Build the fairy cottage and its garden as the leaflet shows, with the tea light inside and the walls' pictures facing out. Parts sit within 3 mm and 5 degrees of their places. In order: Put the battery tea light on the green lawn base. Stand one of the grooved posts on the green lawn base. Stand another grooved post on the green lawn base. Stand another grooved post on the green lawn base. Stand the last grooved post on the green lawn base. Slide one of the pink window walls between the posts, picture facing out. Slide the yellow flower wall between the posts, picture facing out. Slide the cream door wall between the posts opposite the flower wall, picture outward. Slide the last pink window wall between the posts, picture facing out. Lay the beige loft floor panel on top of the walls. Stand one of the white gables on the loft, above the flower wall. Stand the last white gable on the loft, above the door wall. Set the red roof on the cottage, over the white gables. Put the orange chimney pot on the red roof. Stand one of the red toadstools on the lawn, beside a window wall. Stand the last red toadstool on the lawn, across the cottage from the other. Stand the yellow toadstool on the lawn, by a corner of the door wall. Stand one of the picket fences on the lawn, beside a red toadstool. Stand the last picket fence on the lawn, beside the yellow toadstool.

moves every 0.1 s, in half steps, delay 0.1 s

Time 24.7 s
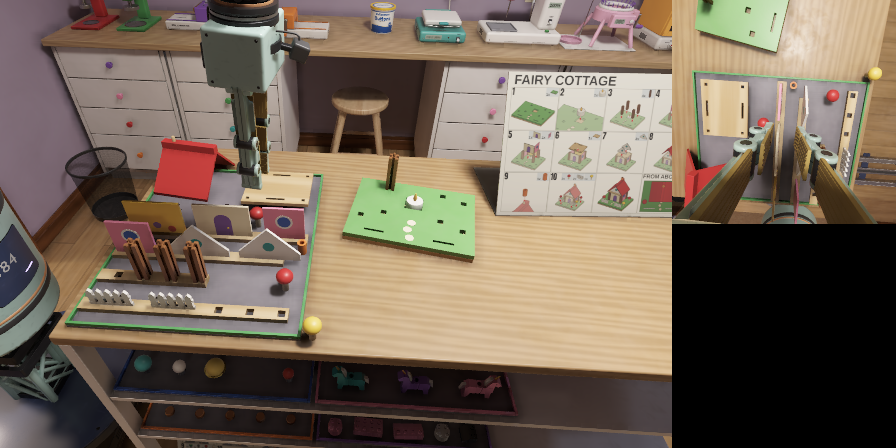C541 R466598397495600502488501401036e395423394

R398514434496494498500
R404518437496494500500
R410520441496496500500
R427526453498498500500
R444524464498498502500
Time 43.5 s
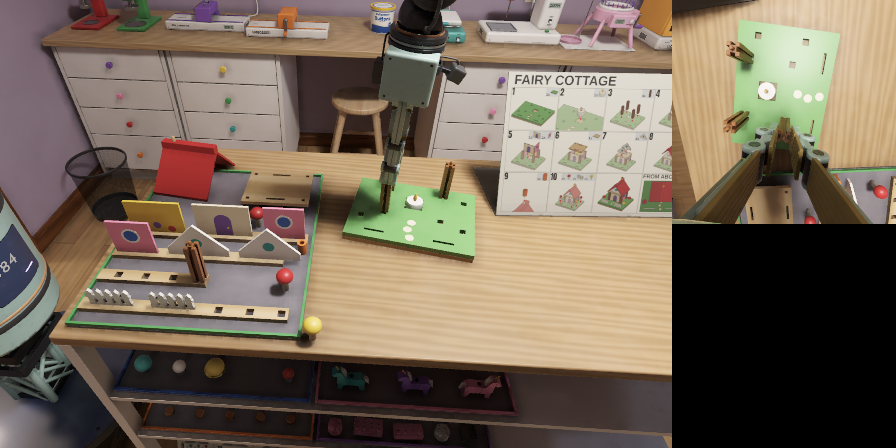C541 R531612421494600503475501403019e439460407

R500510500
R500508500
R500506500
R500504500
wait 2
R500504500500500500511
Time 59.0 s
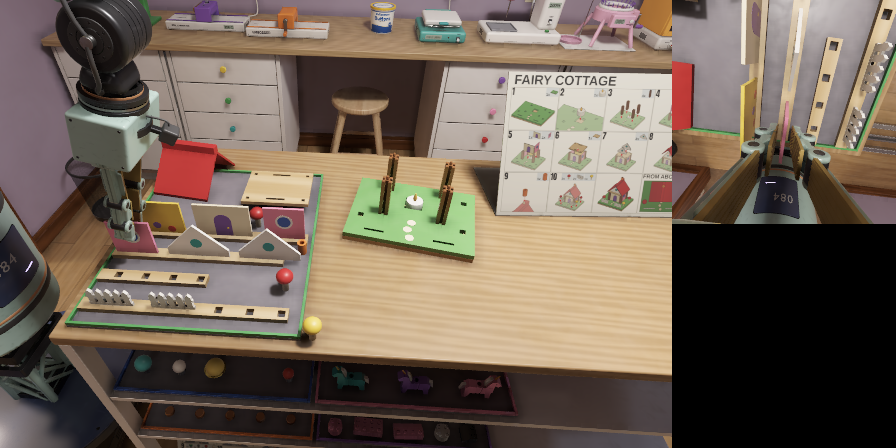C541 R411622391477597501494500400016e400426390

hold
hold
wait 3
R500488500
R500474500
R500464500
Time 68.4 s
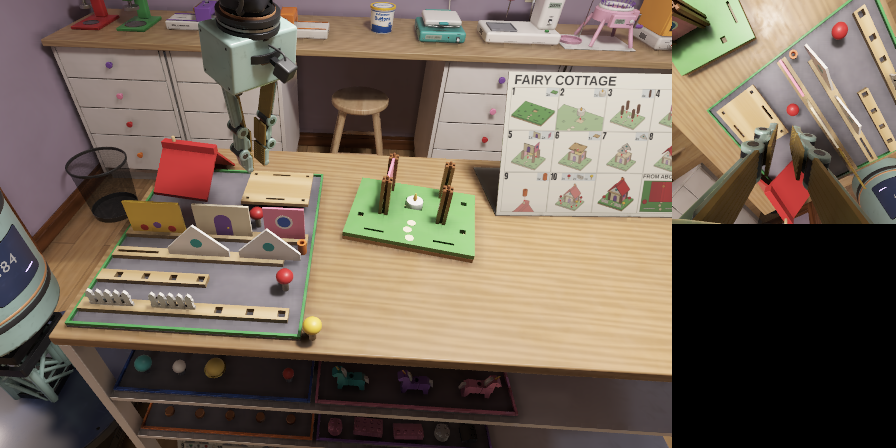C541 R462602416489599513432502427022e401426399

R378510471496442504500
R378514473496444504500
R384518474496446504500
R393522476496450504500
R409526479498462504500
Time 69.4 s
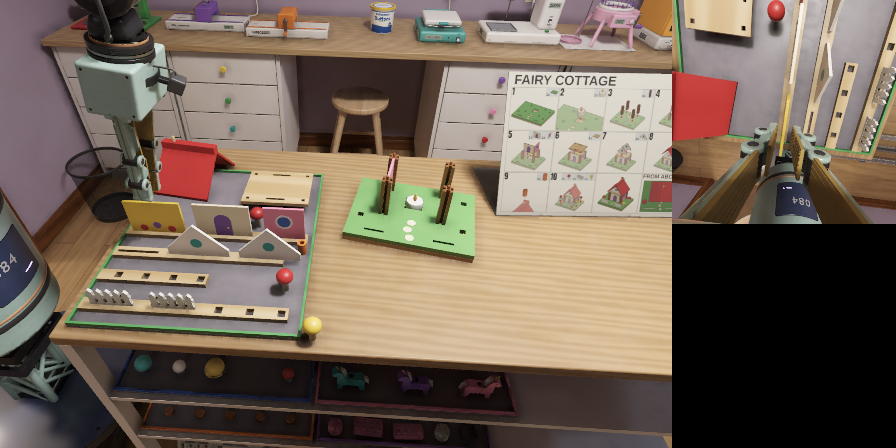C541 R416612405485599501494500400022e385418400

R500500500500500502500
hold
R500500500
R500500500
R500510500
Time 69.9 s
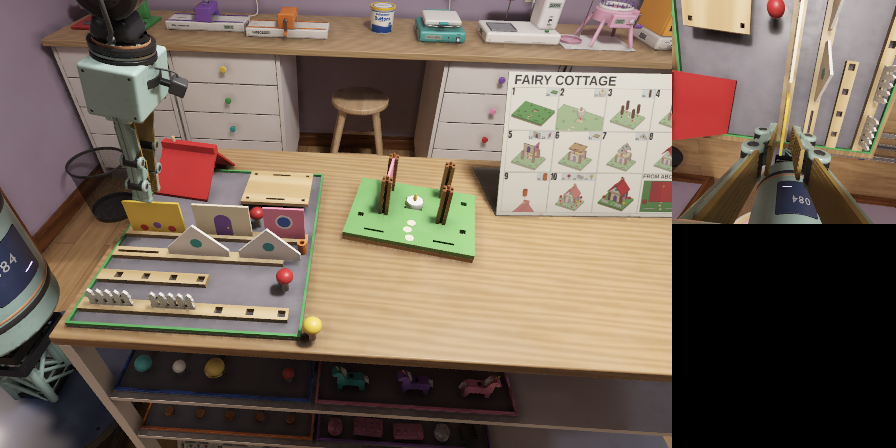C541 R416612405484599501494500400022e387419400

R500520500
R502528500
R502530500
R500528500
R498526500
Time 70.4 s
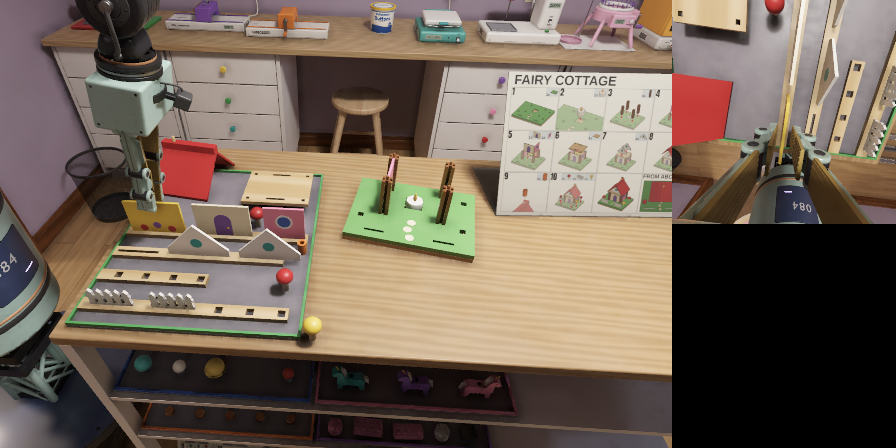C541 R416618405484599501494500400022e393422401

R498520500
R500514500
R500506500
hold
hold
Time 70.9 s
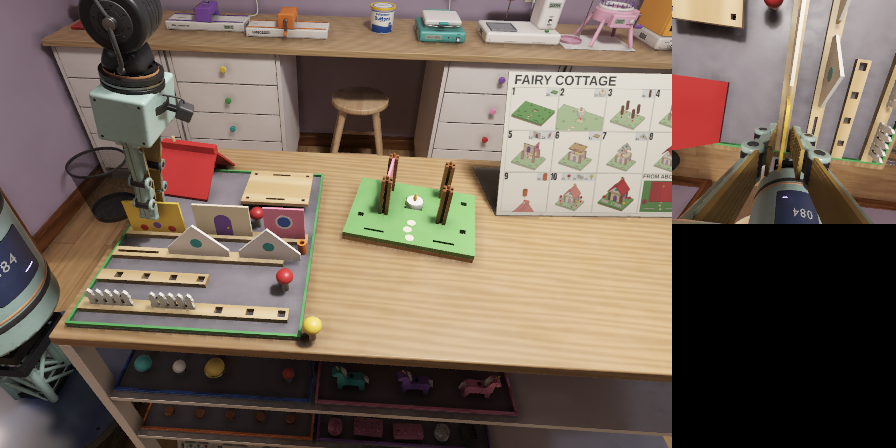C541 R416622405484599501494500400022e399425401

R502500500500500500478
hold
hold
hold
hold
hold
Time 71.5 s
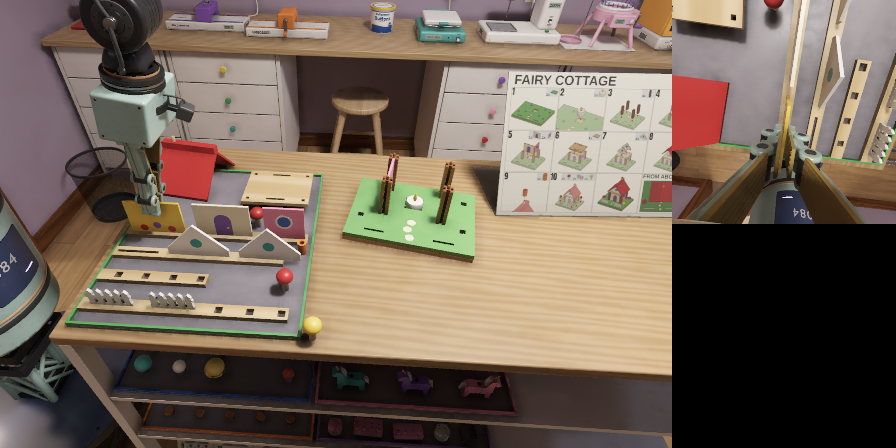C541 R416622405484599501494500400004e399425401

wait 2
R500486500
R500470500
R500458502500498500500
R504454506500496500500
R517446513500488502500
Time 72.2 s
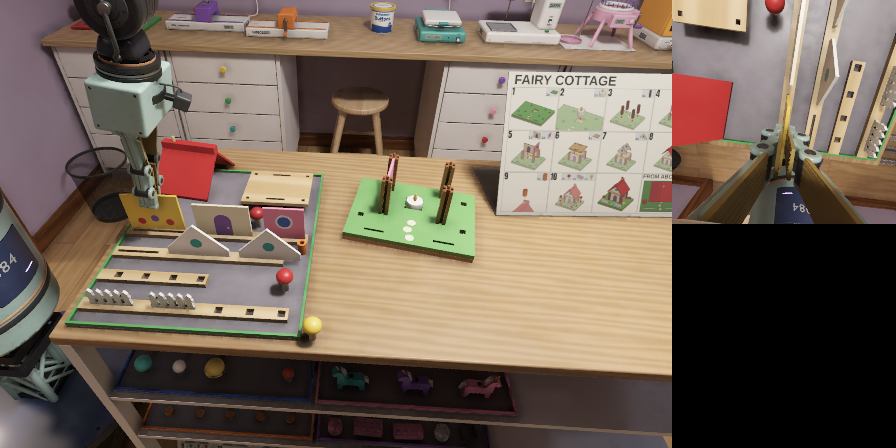C541 R417617406485599501495500400004e392421401

R537440521500476502500
R562442529500458502500
R580446532500444502500
R592454533500436500500
R596460531502434500500
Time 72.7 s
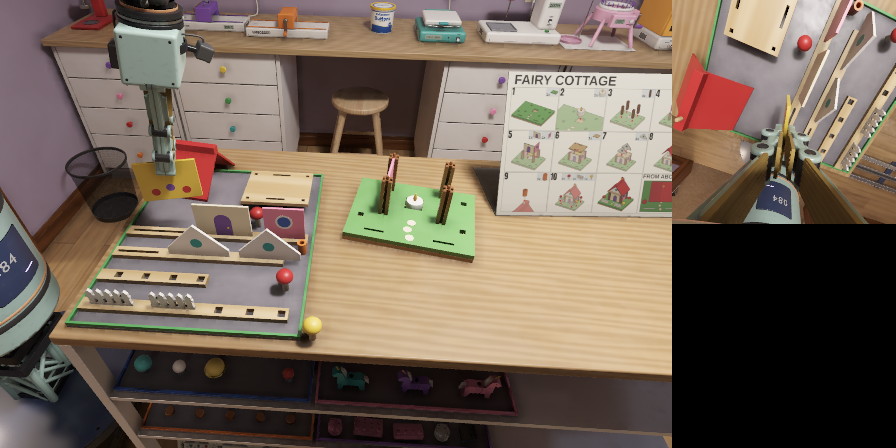C541 R429601411484599496525500403004e382417404

R598468529502432498500
R602474527500432498500
R602476527500432498500
R604480528500432496500
R604482526500434496500
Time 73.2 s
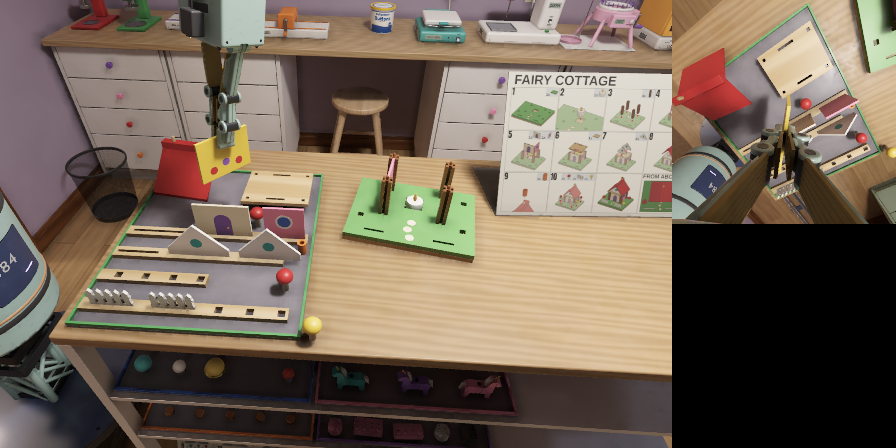C541 R455592419488599488577501436004e389421410

R606484526500434496500
R606486526500432496500
R607488524500432496500
R607490524500432494500
R607492524502432494500
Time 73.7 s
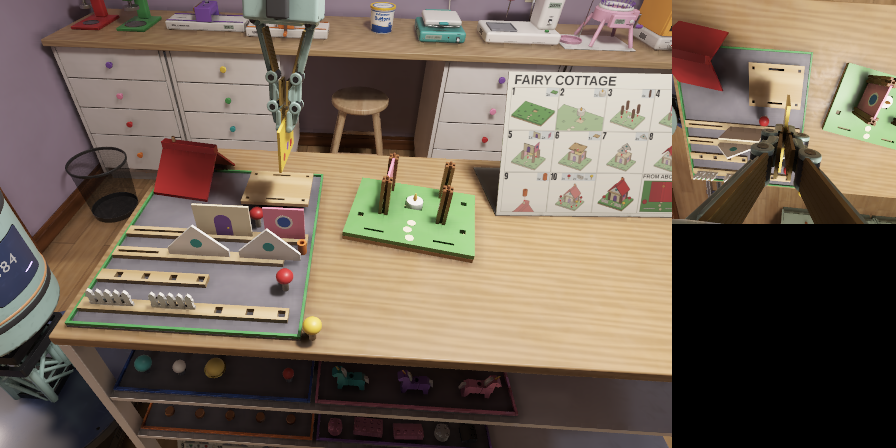C541 R483587426497599484600502494004e399427416

R609492522502432494500
R609494522500432496500
R609496522500432496500
R609496522502432494500
R609496522502432494500
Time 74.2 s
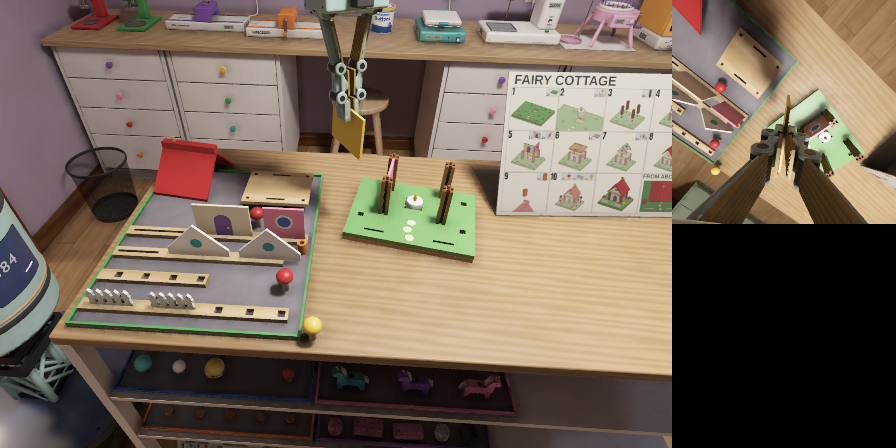C541 R512584432506599486584503554004e412436418

R607498524502432494500
R605504522502436494500
R599508521502442494500
R585516518502456494500
R567526515502470494500
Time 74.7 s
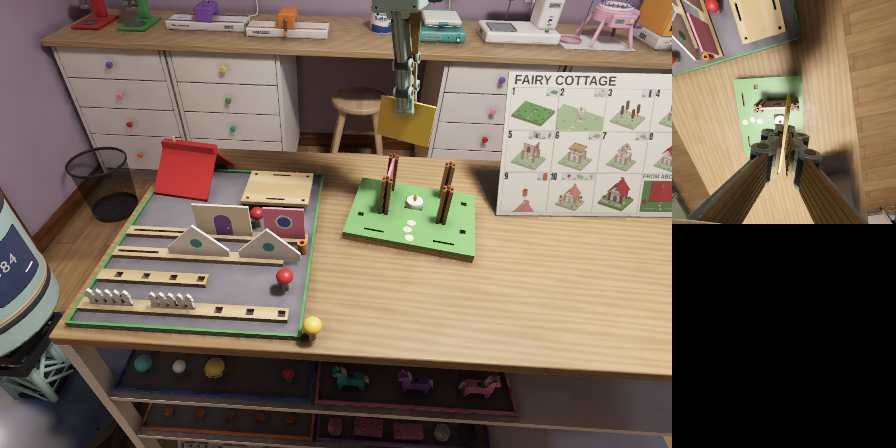C541 R539584438512599493538502592004e426448419

R542530507502484494500
R518530503
R504516502500498496500
hold
R500502500
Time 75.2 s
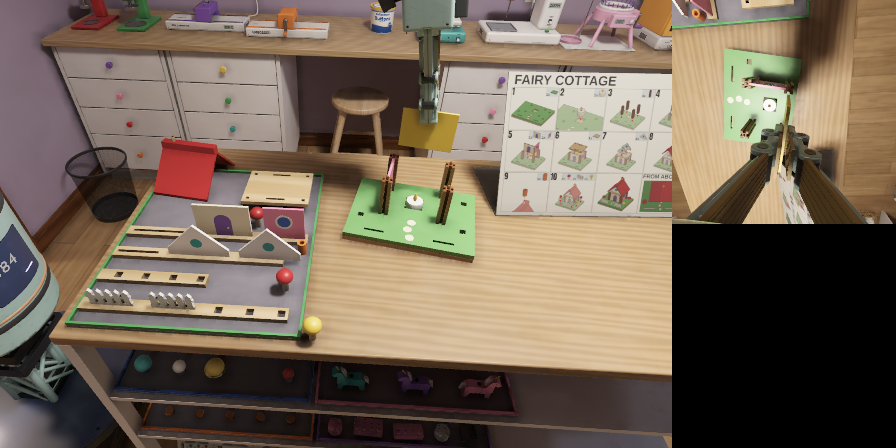C541 R549590440515599496525500597004e433455419

hold
hold
hold
R498512500500500498500
R496524502500500494500
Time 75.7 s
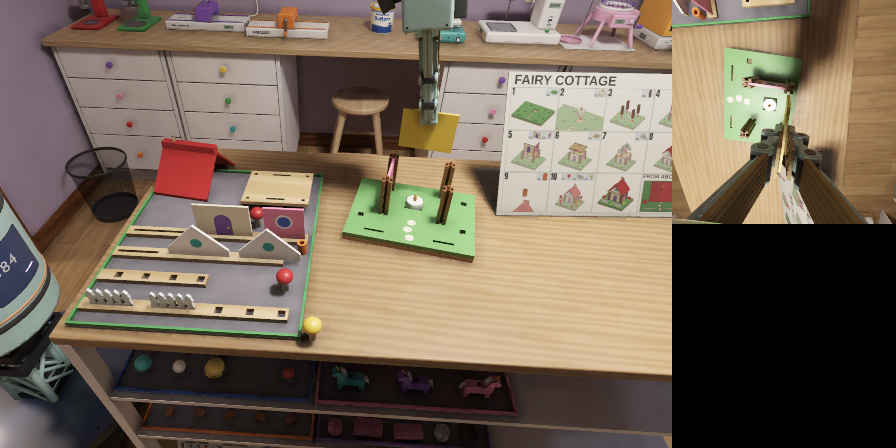C541 R549590440515599496525500597004e433455419

R496528502498498494500
R498524502498498494500
R500518500
R498512498
R498508500
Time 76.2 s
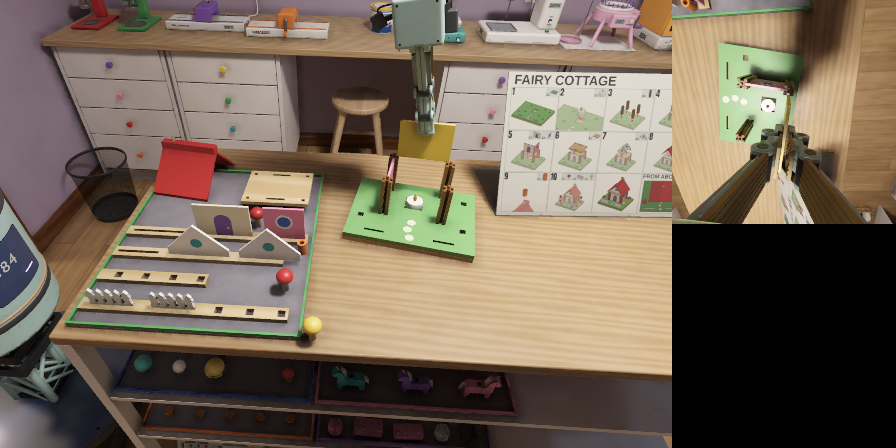C541 R549597440519598495524500597004e433455420

R498508500
R500510500
R502512500502500502500
R504522500502500506500
R506532498502500506500
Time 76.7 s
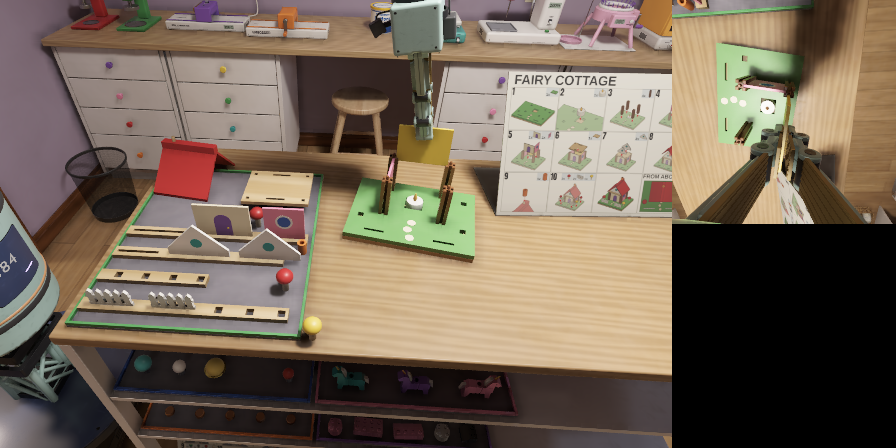C541 R548599440519598496524500597004e434456420

R504546498502500504500
R500554500
R500558500
R500552500
R498538500
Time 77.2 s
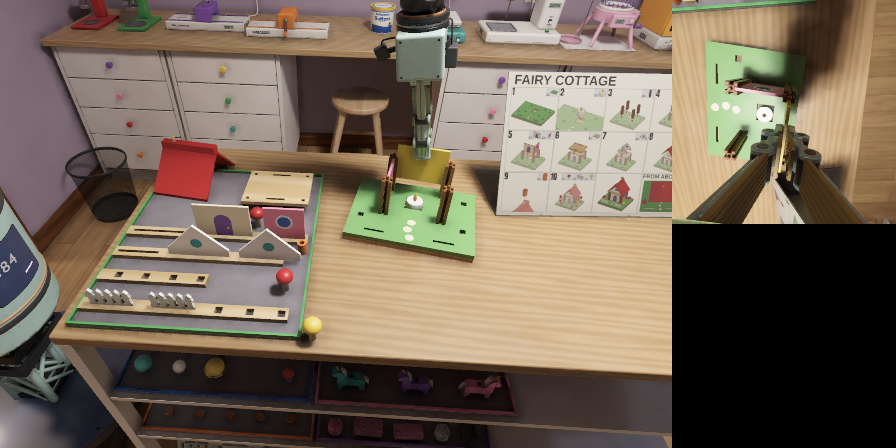C541 R549612440515599497524500597004e440464421

R498528500
R500516500
R500510500
hold
hold
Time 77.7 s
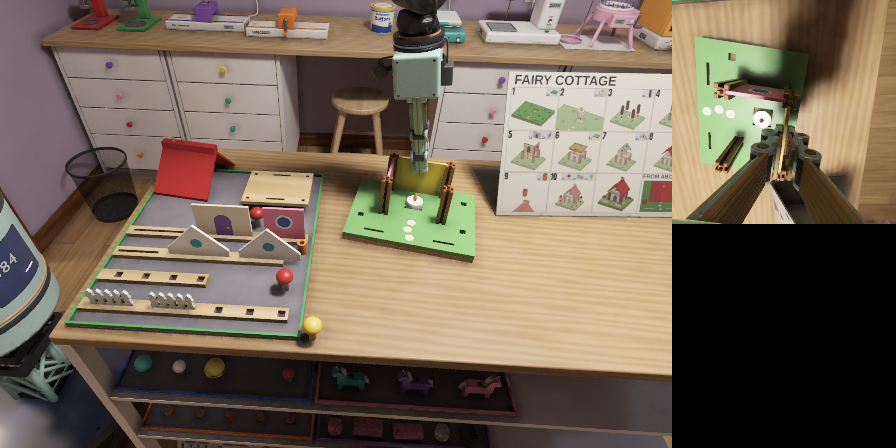C541 R549618440516599497524499597004e442466421

R500504500498500500511
hold
R500504500500500500500
hold
hold
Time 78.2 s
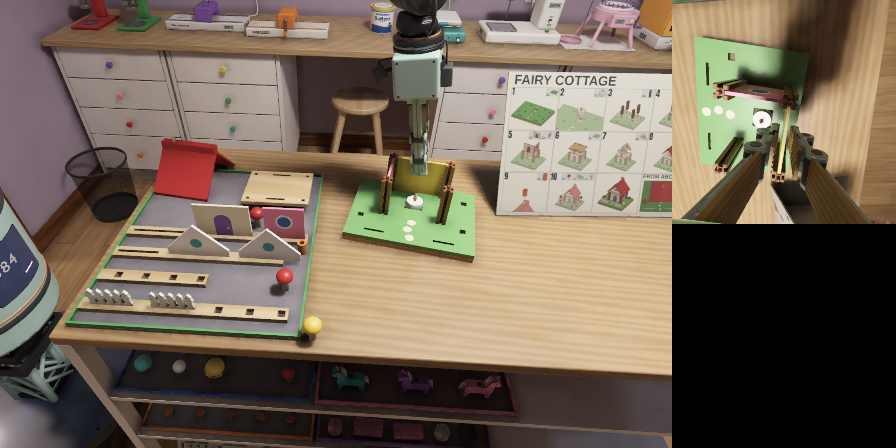C541 R549619440516599496524500597017e442467421

hold
hold
hold
R500484500
R500466500
R500454500
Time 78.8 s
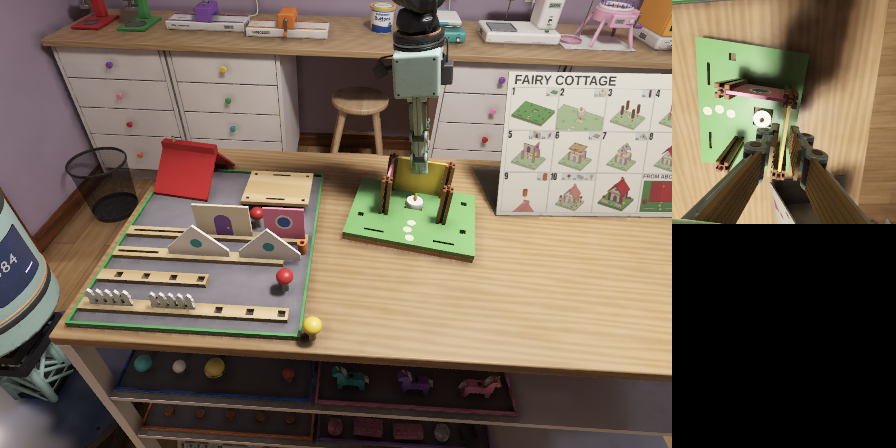C541 R549617440516599496524500597017e442466421

R496456500500502502500
R480462493500510502500
R463468485500520502500
R447472480500534502500
R437480477500550504505
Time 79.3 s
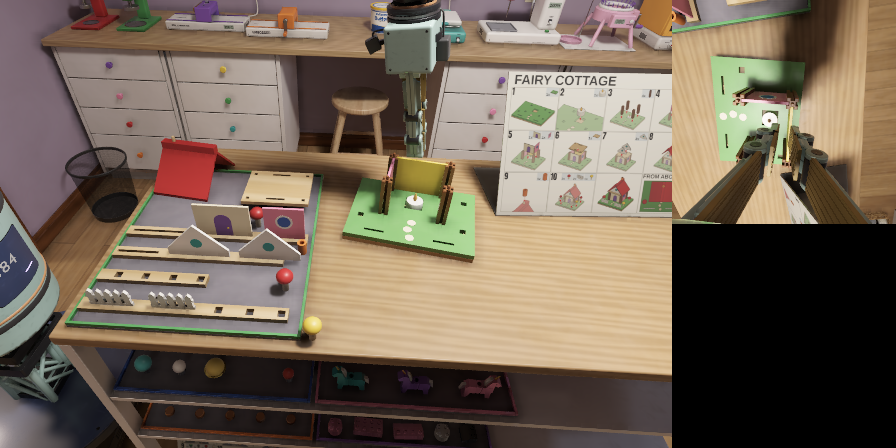C541 R543606437515599495535499594017e436459420

R430482475502560504500
R426486473502566506500
R424490472502568506500
R424494474502568506500
R424494472502568506500
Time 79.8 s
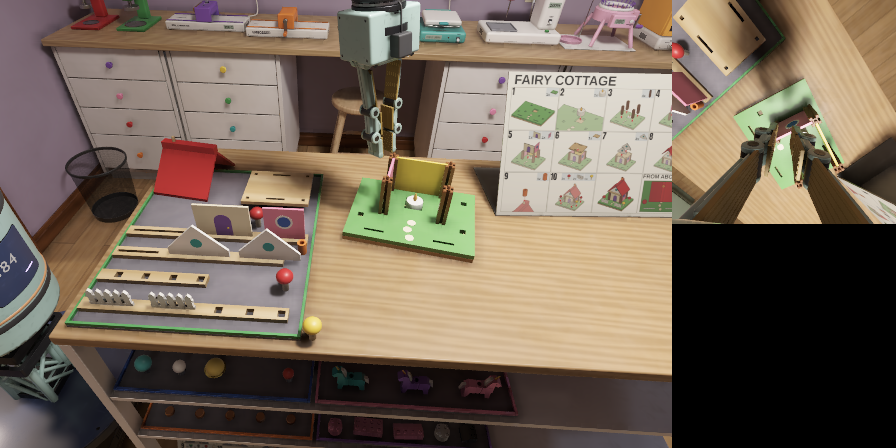C541 R524602431510599491581498559022e426448418

R424494472504568506500
R424498472504568506500
R422500470504566506500
R424502470504566506500
R424500470504568504500
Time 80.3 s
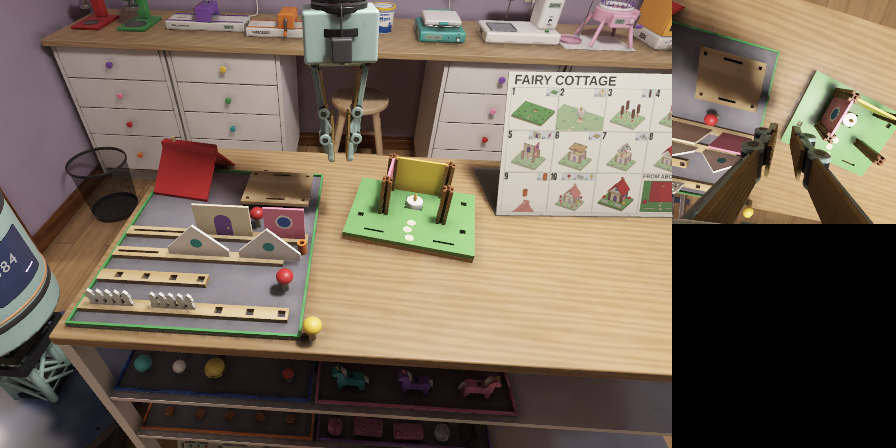C541 R504601423502600491600498500022e417439413

R424502472504568504500
R422504472504568504500
R424506472504566502500
R426506473504566502500
R426508473502568502500
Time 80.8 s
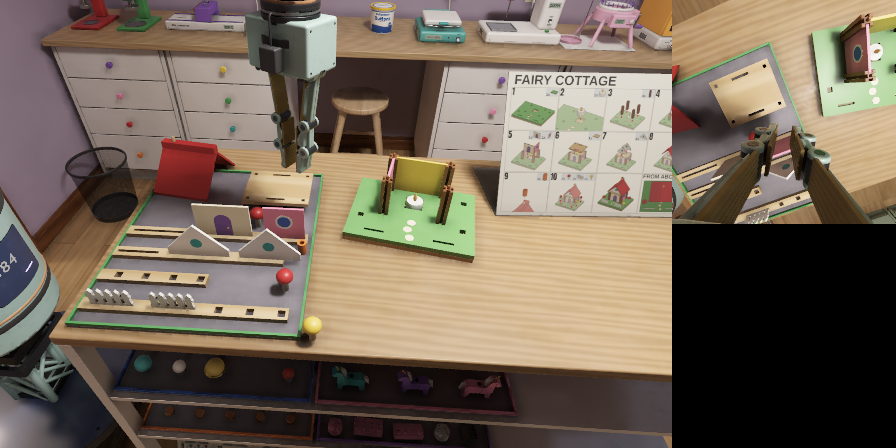C541 R483602416499600496580498441022e407431408

R426510473502568502500
R426512473502566500500
R426512473502564500500
R430516475502562500500
R434516475500558500500
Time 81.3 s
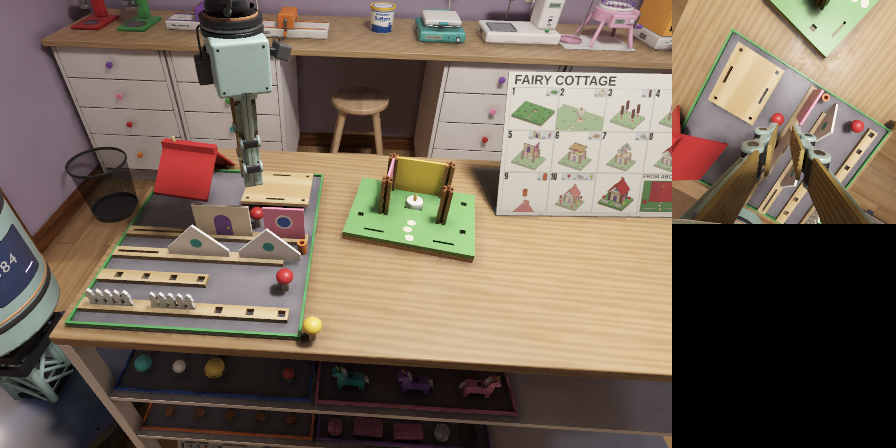C541 R463606409499600499529500404022e397425402

R439522478500548500500
R447524482500536500500
R463524487500522502500
R480522493
R494514498498502502500
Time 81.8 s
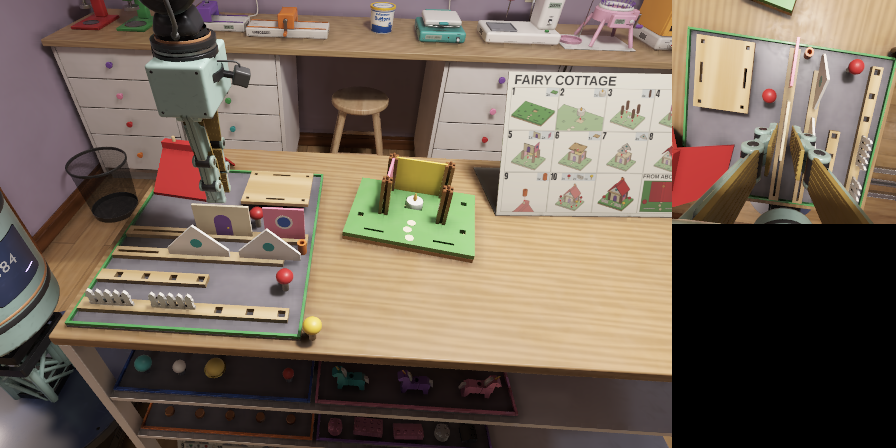C541 R449612404501600500494500400022e394422399

hold
hold
hold
R500508500
R500518500500498502500
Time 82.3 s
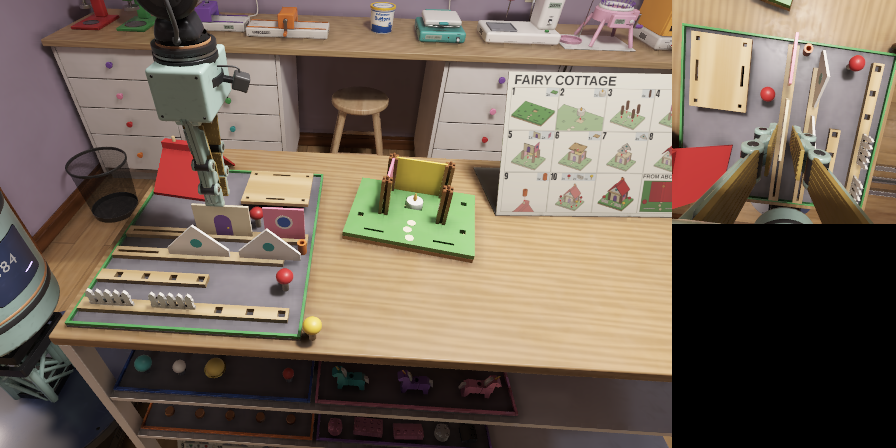C541 R449613404500600500494500400022e395423399

R500526500
R500528500
R500526498
R500524498
R498520500
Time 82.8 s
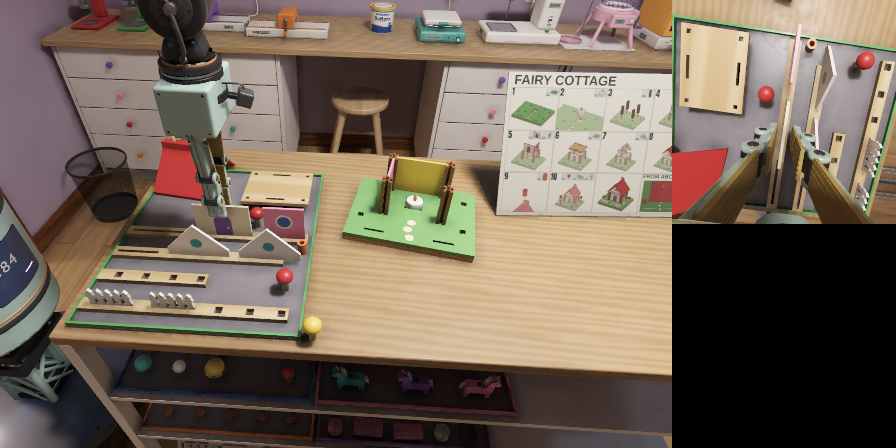C541 R449620404499600500495499400022e401427400

R500514502
hold
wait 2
R500500500500500500478
hold
hold
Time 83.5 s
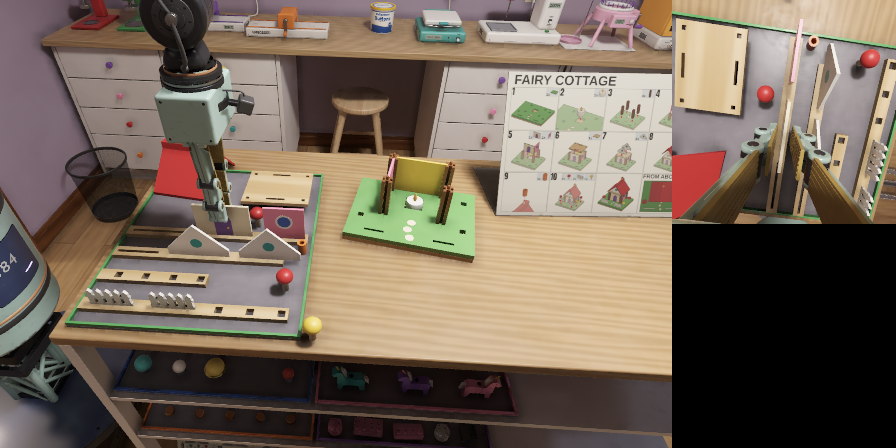C541 R449622404499600499495499400022e404429400

hold
hold
hold
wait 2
R500488500
R500474500
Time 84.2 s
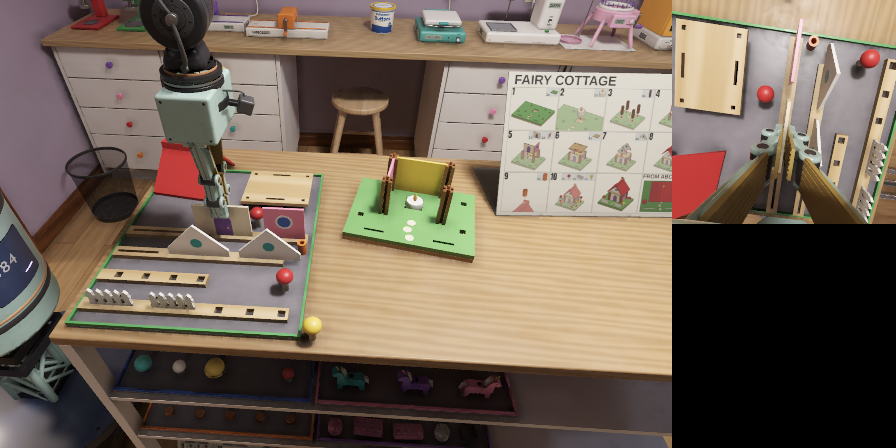C541 R449622404499600499495499400004e404429400

R500460500
R504456502
R515452515
R534450529500502500500
R563452539500504500500
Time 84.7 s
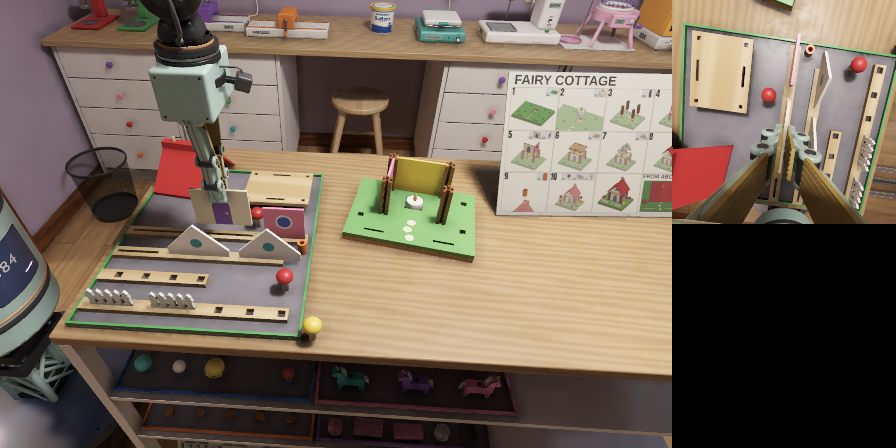C541 R450612405500600500495500400004e395423400

R585456544502506500500
R601462541502506502500
R610464534502506500500
R614466526502508498500
R615468520502508496500
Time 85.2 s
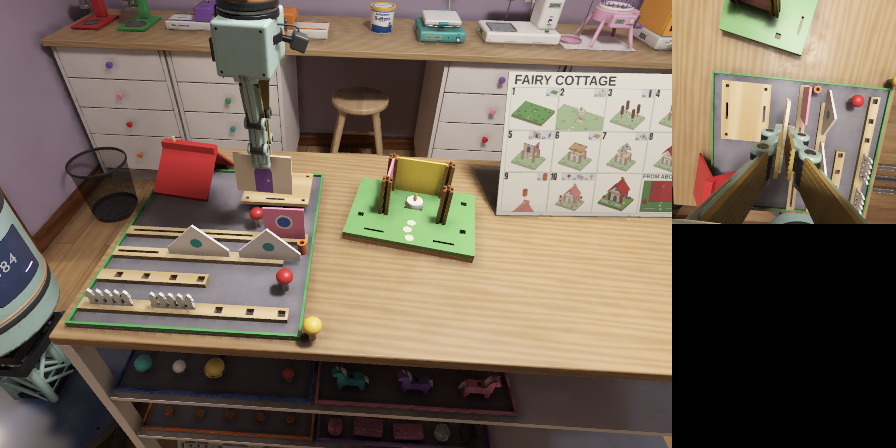C541 R473600415498600499490499401004e399425405

R617470517500508494500
R618472511500506496500
R618474507500506496500
R620476503500508496500
R620478501500508494500
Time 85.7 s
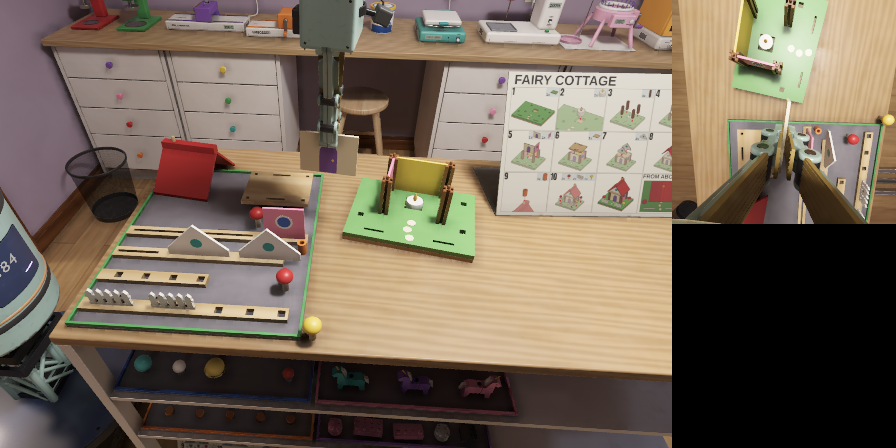C541 R504591419497600499483499401004e413435406

R620484499500506494500
R614490498500506494500
R607496496500506496500
R588506496
R568516497500502494500
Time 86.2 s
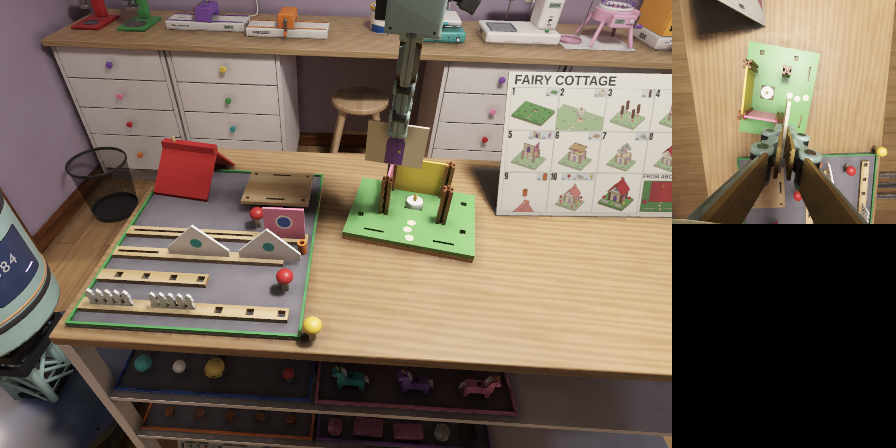C541 R534586418497600500477499403004e431451406

R542522497500502494500
R520522497
R508514501
R502504500
R500500500
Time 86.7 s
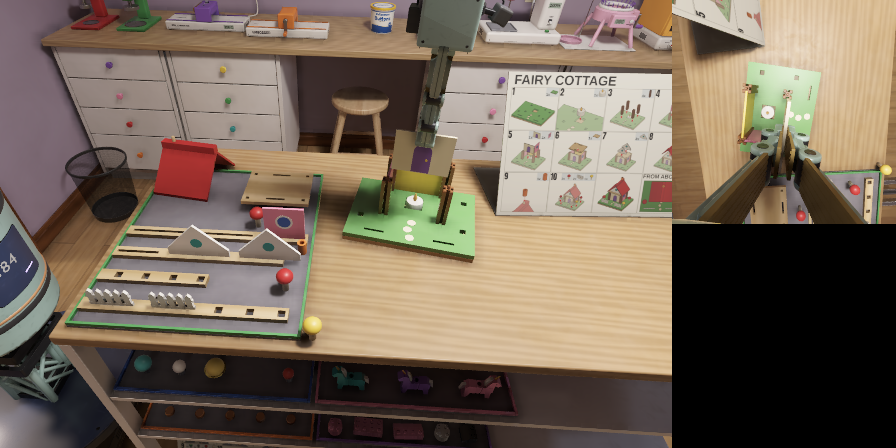C541 R544590418499600500476500403004e438458406

hold
R500502500
R498510500500500498500
R496522500498500496500
R496526500498500494500
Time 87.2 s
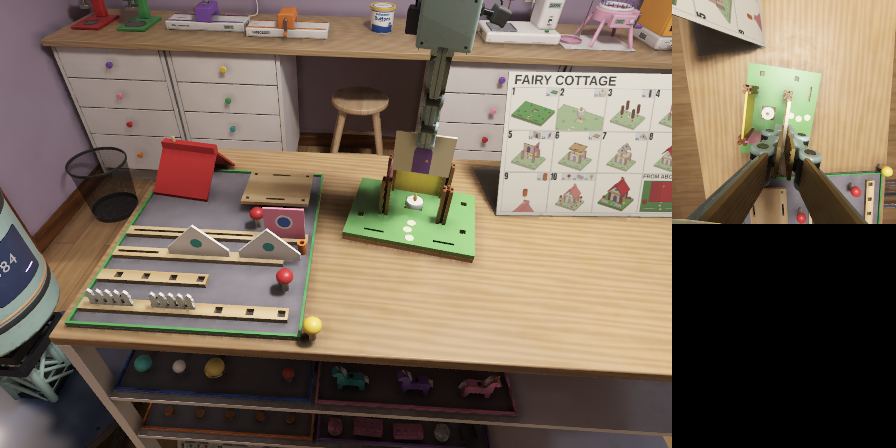C541 R544591418500600500476500403004e438458406

R498524502498500494500
R498518500
R498514500500500498500
R498508500
R500506500
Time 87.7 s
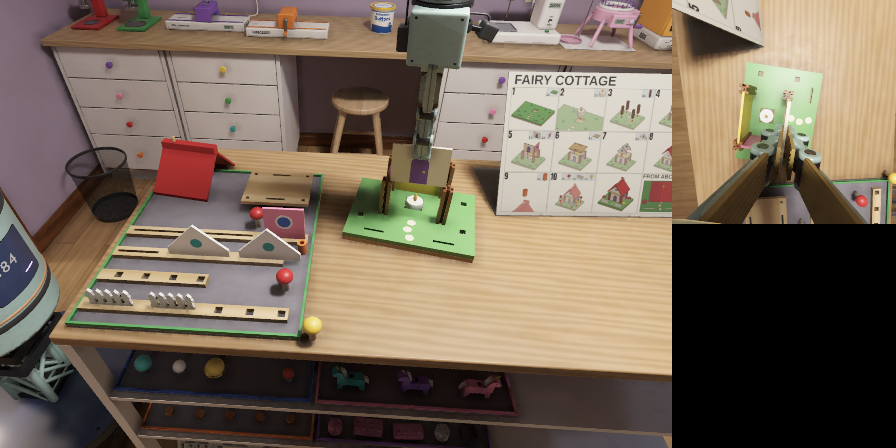C541 R543597418503600499476500403004e437457407

R500508500
R502514500500500502500
R504522498502500504500
R506532498502500506500
R504546498
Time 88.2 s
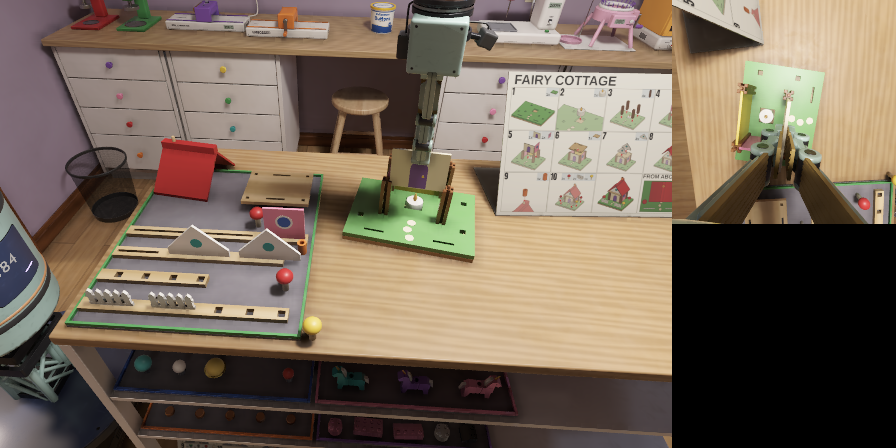C541 R544600418502600499476500403004e439460407

R500556500
R500556500
R500552500
R500540500
R500526500
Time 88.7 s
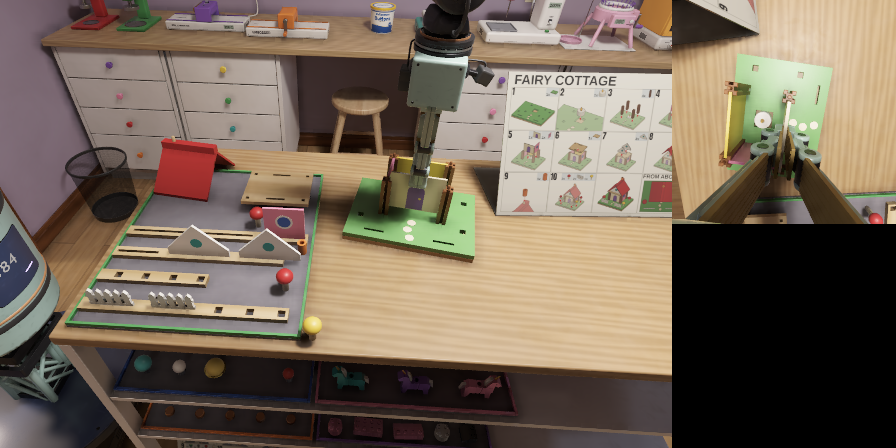C541 R544614418500600500476500403004e445467407

R500516500500500500500
R500510500
hold
R498504500
hold
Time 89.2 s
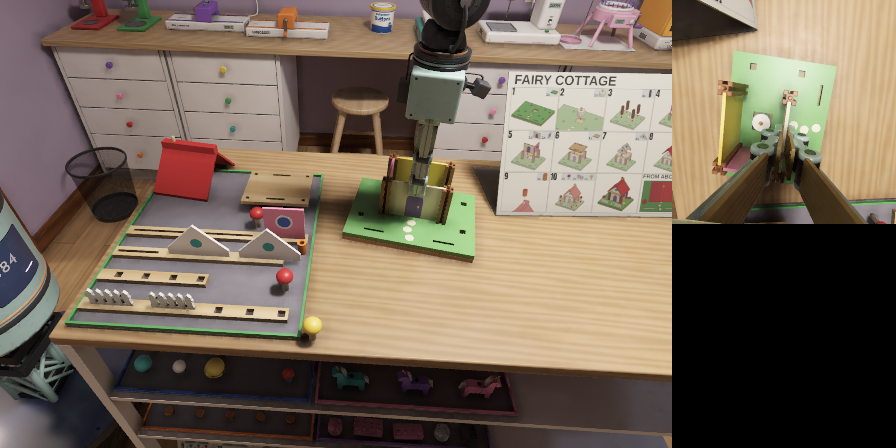C541 R544618418500600500476500403004e446469407

hold
R500504500500500500511
hold
hold
hold
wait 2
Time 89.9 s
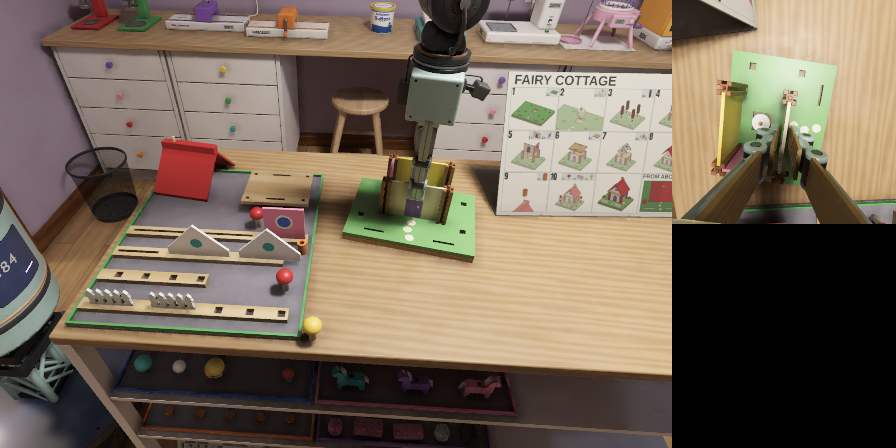C541 R544619418500600500476500403017e447469407

hold
hold
R500484500
R500468500
R496456500
R492460499
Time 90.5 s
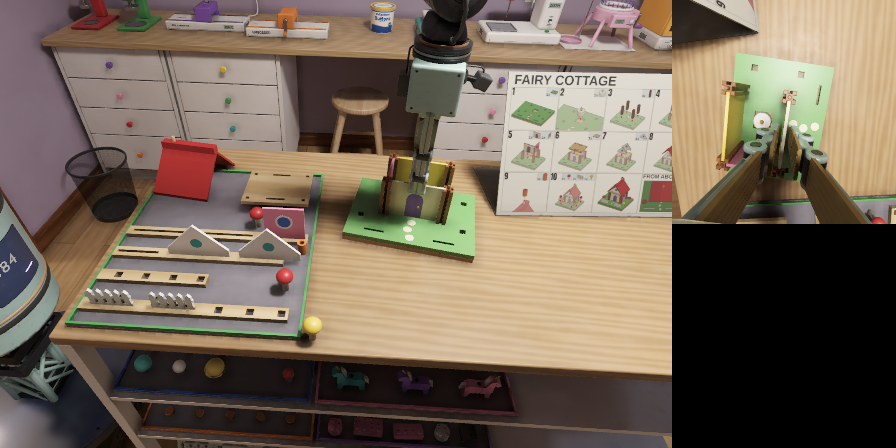C541 R544614418500600500476500403017e445467407

R474462494500498500500
R451464488500496500500
R421470480500494502500
R400474475500492502505
R386484472500490502500
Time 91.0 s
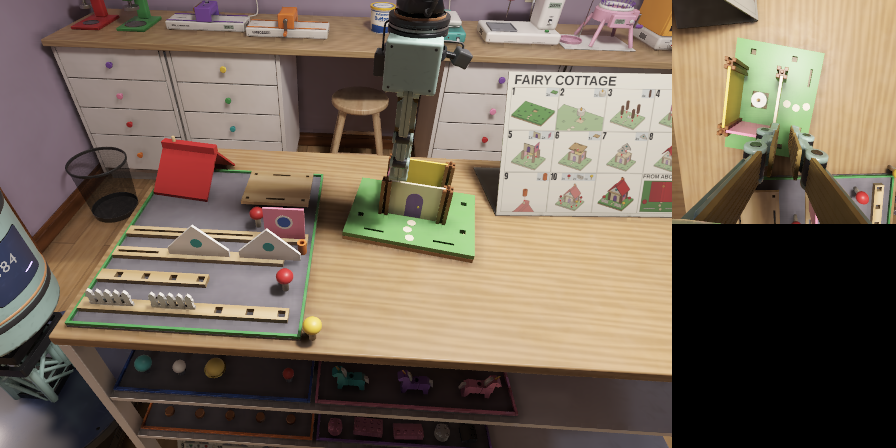C541 R531605415501600500479500402017e435455405

R380490471500490504500
R378502471500490504500
R378508469500490504500
R382514471500490506500
R392522474498490506500
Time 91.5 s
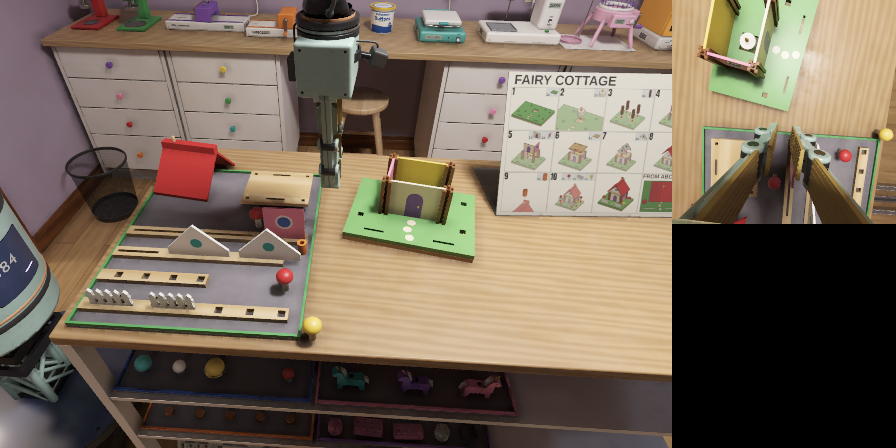C541 R498604407503600500489501401022e416437400

R411528478498492506500
R431530483500494506500
R459528489
R478522496
R492514499
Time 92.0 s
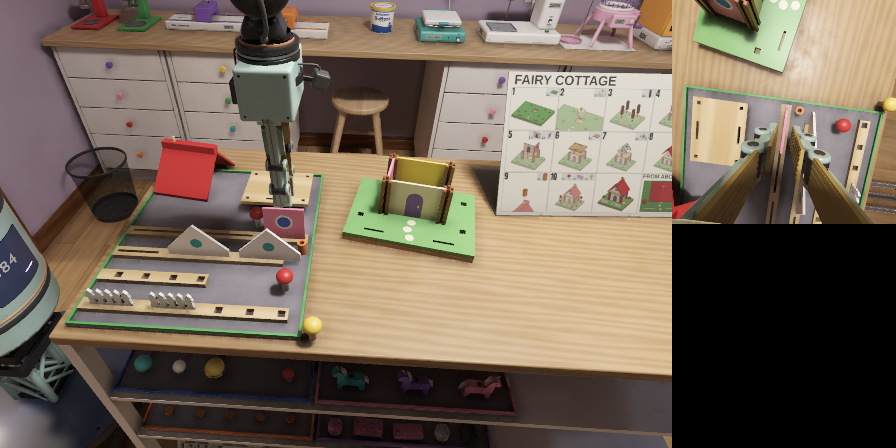C541 R479611402502600500494500400022e409431398

hold
hold
hold
R502510500
R502518498
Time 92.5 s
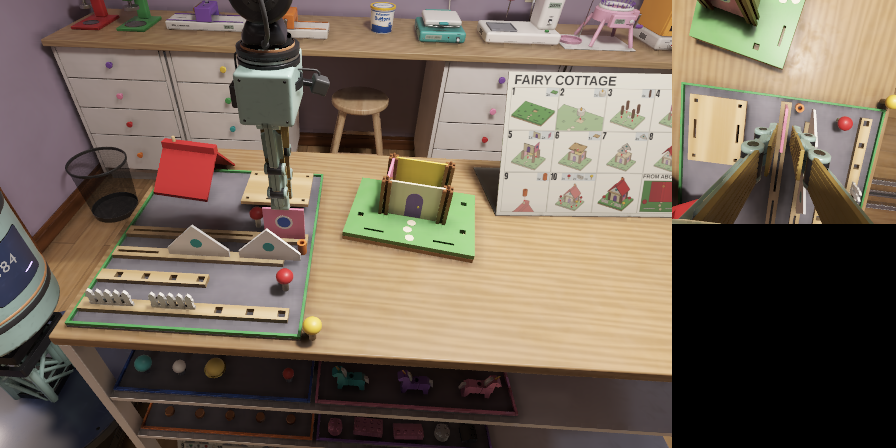C541 R479613402500600500494500400022e410432398

R502526498500500502500
R500526500
R500528500
R500526500
R500518500
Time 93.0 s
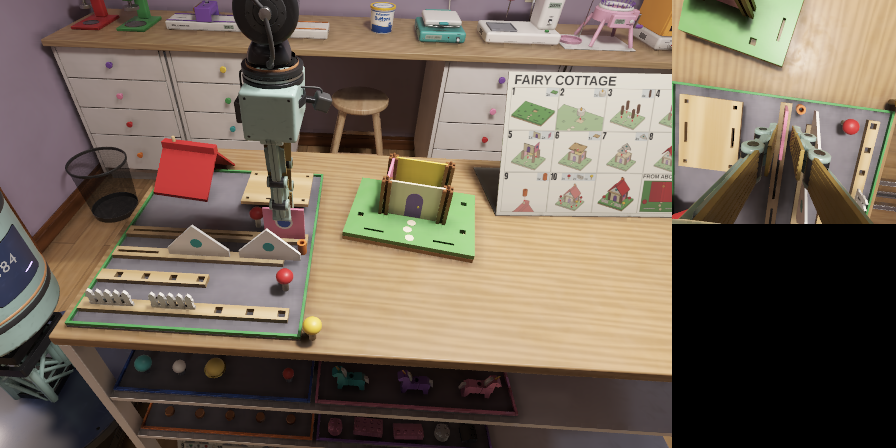C541 R479620402499600500494500400022e415436398

R500512500
hold
hold
hold
R500500500500500500478
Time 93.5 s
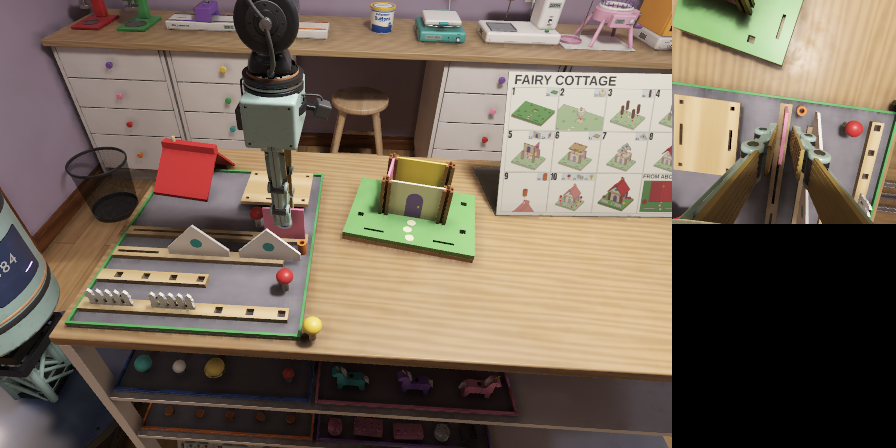C541 R479622402499600500494500400022e417438398

hold
hold
hold
hold
hold
hold
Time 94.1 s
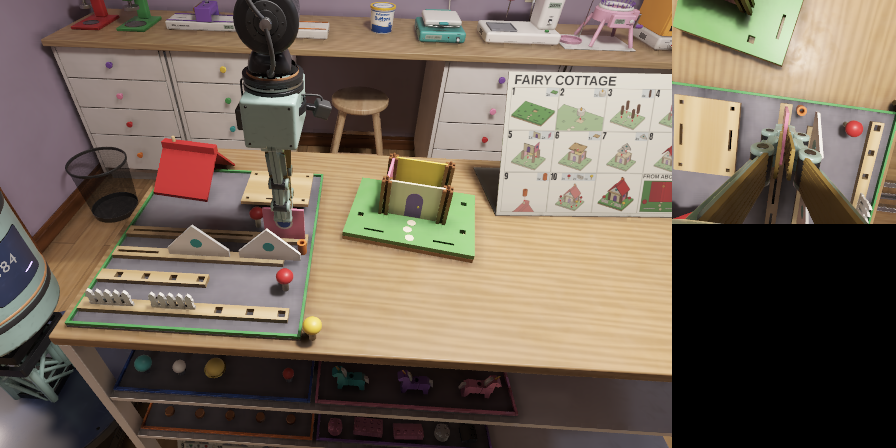C541 R479622402499600500494500400004e417438398

hold
R500486500
R500472500
R500460500
R506456502500498500500
R520448505500490500500
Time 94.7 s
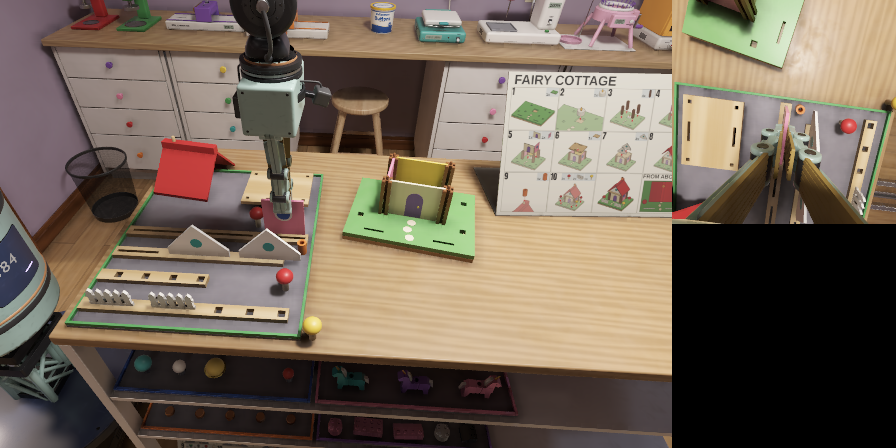C541 R479616402500600500495500400004e413435398

R539442509500480502500
R563438517500466502500
R585438522500456502500
R598438525500448500500
R608446528500446498500
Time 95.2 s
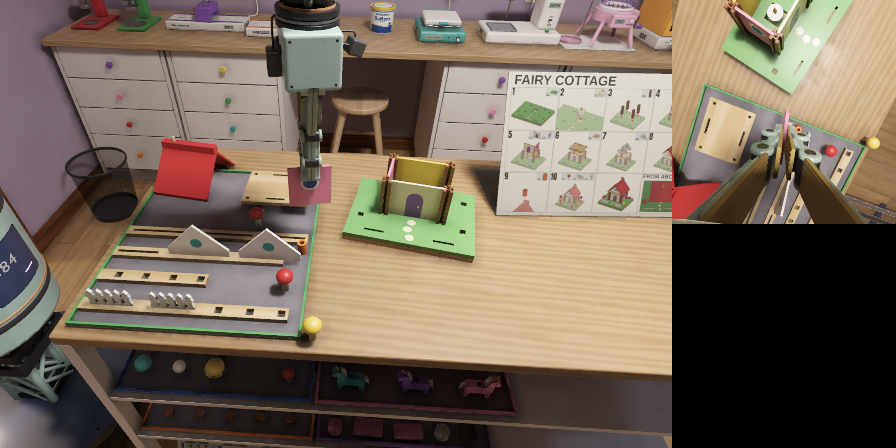C541 R495599406498600500523500403004e410433399

R612452530500446498500
R614460532500446498500
R616466532500444496500
R618472535502444496500
R620480535502446496500
